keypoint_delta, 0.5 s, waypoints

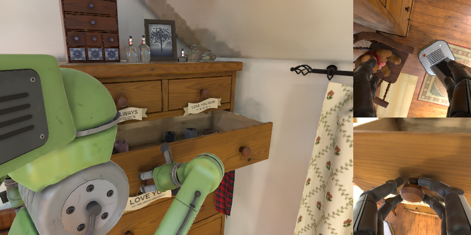R -79 379 631, -58 46 67, 76 0 65, 25, tips 20 -22 146, 18 19 143, -18 24 146, -18 -25 146. L -454 521 605, 8 99 8, 65 1 -76, 126, tips 18 74 147, 18 -74 147, -18 -74 147, -18 74 147. Camera 1608, 0 28 96, 100 -1 0

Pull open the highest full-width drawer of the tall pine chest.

R500500500466500470533499529t499486501i500531503m500513500r500490500 L500500500
